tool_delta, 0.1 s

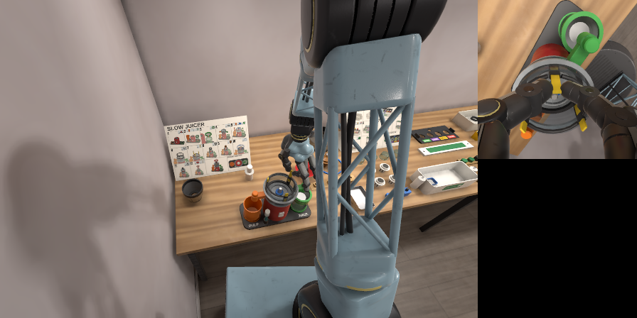R 217 708 545, 4 100 -5, 66 -7 -75, 7, tips 0 -17 176, 30 108 171, 0 13 178, -30 94 176. Base. Camera 985, 0 76 65, 100 0 0

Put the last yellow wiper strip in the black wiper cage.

R500499513500500500493t500506497i500500499m500489495r500500500 B500500500
